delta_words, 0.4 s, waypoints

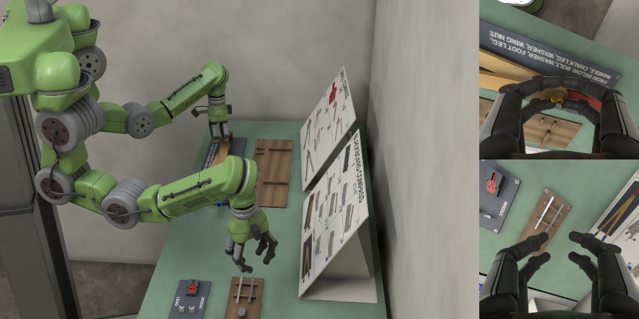R 0 912 1084, 11 99 9, 88 -14 46, 29, tips 18 -23 147, 18 22 147, -18 22 147, -18 -23 147. L -107 989 1819, 1 100 0, -20 1 98, 0, tips 18 8 130, 18 -4 130, -18 -12 130, -18 14 131. Base. Camera 1035, -2 51 86, 100 4 0

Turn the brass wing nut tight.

R right 0 close 1t500500499i500501500m500501500r500500500 L right 5 away 15 cw 53t500499499i500502499m500504498r500497498 B500500500
